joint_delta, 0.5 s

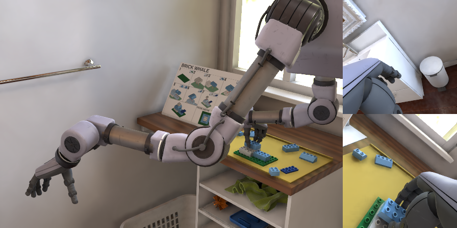R joints -12 4 91 -31 -95 115, 278 -406 58, 0 -2 -100, -38 -92 2, 30, tips 15 25 124, 23 70 125, 5 70 125, -12 43 56, -28 40 51. L joints 21 19 73 22 -58 -7, 593 425 153, 0 0 -100, -100 0 0, 96, tips 15 12 123, 26 -105 124, 5 -106 125, -16 -106 122, -40 -102 103. Torso joints 643. Base. Camera -148 1189 758, 43 -84 -34, -89 -46 1

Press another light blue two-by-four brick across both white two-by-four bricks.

R494505538503472484511t500494500i501505500m500505500r500497509l500498507 B500500500
